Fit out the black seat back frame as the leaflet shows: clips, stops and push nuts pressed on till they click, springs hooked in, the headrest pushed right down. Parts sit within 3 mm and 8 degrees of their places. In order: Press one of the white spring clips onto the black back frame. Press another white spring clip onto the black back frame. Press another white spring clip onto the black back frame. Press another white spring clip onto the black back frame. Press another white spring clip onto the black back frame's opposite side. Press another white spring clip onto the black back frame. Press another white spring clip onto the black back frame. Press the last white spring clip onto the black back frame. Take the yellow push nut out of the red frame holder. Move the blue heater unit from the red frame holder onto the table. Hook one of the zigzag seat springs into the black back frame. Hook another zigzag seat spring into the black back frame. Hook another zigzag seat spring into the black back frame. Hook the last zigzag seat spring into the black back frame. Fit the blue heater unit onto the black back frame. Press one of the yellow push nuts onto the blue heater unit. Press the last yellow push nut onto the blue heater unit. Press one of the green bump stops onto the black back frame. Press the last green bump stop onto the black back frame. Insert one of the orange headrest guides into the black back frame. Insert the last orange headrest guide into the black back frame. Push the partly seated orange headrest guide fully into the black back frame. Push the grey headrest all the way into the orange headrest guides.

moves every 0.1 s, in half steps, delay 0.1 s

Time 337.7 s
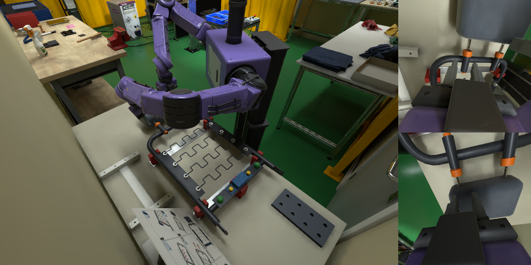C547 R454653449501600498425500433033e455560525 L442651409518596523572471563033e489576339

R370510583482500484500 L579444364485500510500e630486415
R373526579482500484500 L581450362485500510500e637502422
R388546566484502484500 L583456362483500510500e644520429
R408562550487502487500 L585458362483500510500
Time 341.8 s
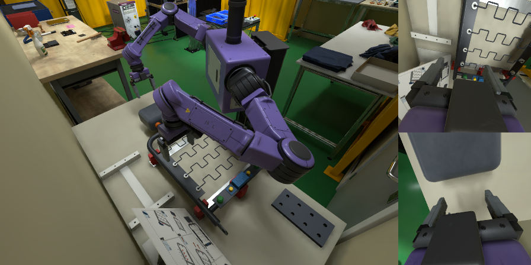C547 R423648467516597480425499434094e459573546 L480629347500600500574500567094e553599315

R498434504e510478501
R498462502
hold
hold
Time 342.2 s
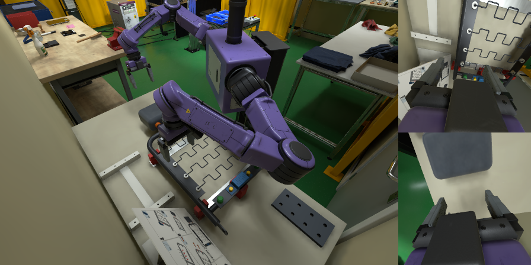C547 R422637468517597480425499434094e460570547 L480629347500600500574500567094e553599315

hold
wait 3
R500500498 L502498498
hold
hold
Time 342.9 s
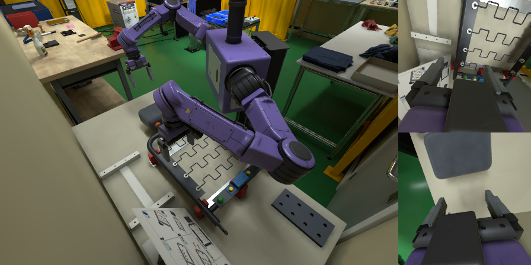C547 R422637467517597480425499434094e460570546 L480629347500600500574500567094e553599315

R500500500 L500500500
hold
hold
R500500502
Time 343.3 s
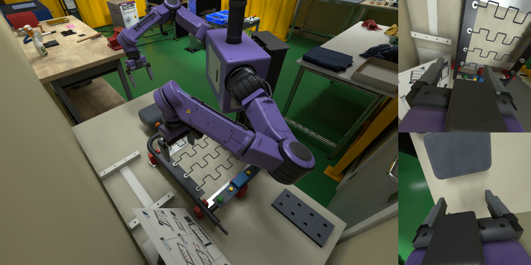C547 R422637467517597480425499434094e460570546 L480629347500600500574500567094e553599315

hold
hold
L500500502
hold
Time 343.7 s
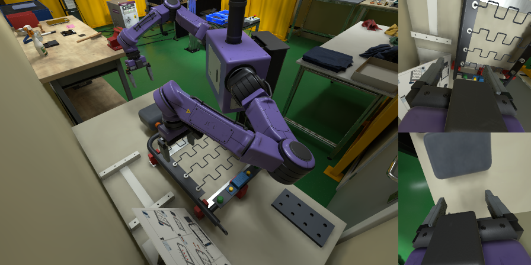C547 R422637467517597480425499434094e460570547 L480629347500600500574500567094e553599315

done
